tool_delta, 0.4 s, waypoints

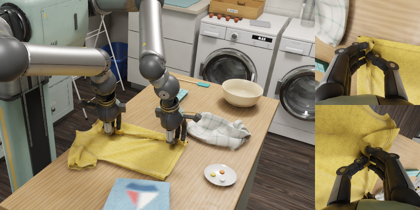R -120 667 986, 5 93 37, 6 -37 93, 0, tips 0 -7 143, 23 6 145, 0 11 148, -23 5 146. L 102 677 952, 20 95 23, -34 28 -90, 1, tips 0 8 143, 23 -7 145, 0 -11 147, -23 -7 145. Base. Camera 708, 3 50 87, 100 -6 0

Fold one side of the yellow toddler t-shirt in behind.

R502496498511501500509t500493501i500507501m500501499r500507501 L500503498491496500511t500507501i500494501m500498500r500494501 B500500500
